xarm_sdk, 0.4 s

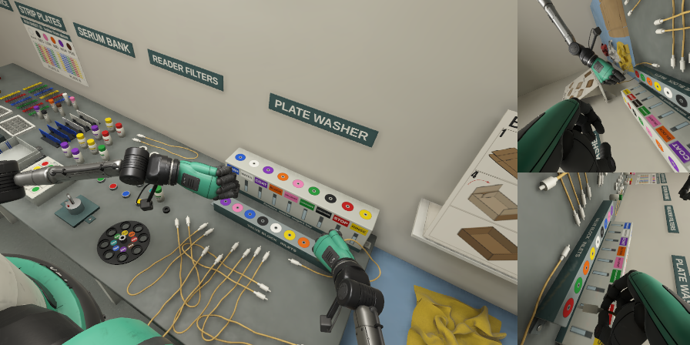R 534 -317 105, 76 -19 -62, 25 97 1, 0, tips 18 38 106, 19 52 108, 7 45 63, -10 42 56, -22 41 51. L 484 -31 241, 91 -24 -33, 25 97 -1, 6, tips 17 -32 106, 18 -62 108, 6 -44 74, -10 -40 66, -21 -39 59. Base. Camera 77 -306 754, 63 32 -70, 51 -86 7
right.set_servo_cartesian([534.0, -317.4, 105.3, 178.9, 51.6, 165.0])
right.set_gripper_position(0)
right.move_thumb(17.6, 38.3, 105.8)
right.move_index(19.2, 52.1, 108.2)
right.move_middle(6.8, 45.0, 62.6)
right.move_ring(-9.7, 42.5, 55.9)
right.move_little(-21.8, 41.5, 50.9)
left.set_servo_cartesian([484.4, -31.3, 240.6, -178.2, 70.6, 167.2])
left.set_gripper_position(52)
left.move_thumb(17.5, -31.8, 106.1)
left.move_index(17.9, -61.8, 107.6)
left.move_middle(6.3, -43.6, 74.1)
left.move_ring(-9.8, -39.9, 66.3)
left.move_little(-21.5, -38.7, 59.4)
base.move(0.0, 0.0, 0.0)

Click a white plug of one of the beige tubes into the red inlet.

right.set_servo_cartesian([569.7, -323.0, 100.5, 177.4, 67.0, 163.5])
right.move_thumb(19.6, 53.8, 96.6)
right.move_index(22.3, 37.0, 97.1)
right.move_middle(6.8, 44.8, 63.3)
right.move_ring(-9.8, 42.7, 55.8)
right.move_little(-21.4, 41.5, 50.9)
left.set_servo_cartesian([484.9, -31.1, 240.4, -178.2, 70.6, 167.3])
left.move_thumb(17.5, -31.7, 106.2)
left.move_index(18.2, -62.0, 107.5)
left.move_middle(5.7, -43.6, 73.9)
left.move_ring(-9.9, -39.5, 66.1)
left.move_little(-21.3, -38.6, 59.4)
base.move(0.1, 0.0, 0.0)
